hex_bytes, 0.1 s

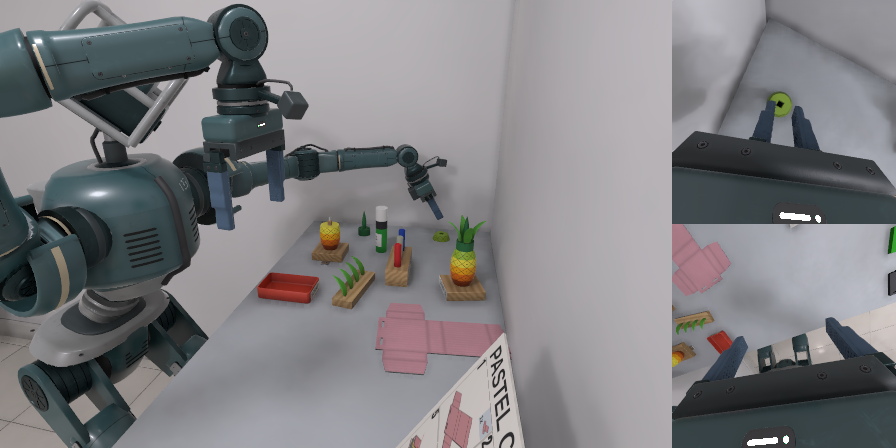R -116 177 549, 0 100 0, -40 0 -91, 110. L 302 449 1257, 49 87 -2, -5 0 -100, 24. Base. Camera 535, -1 35 94, 100 3 0

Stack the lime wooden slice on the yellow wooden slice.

8008008008008008000008068047FE800800800D05800800800
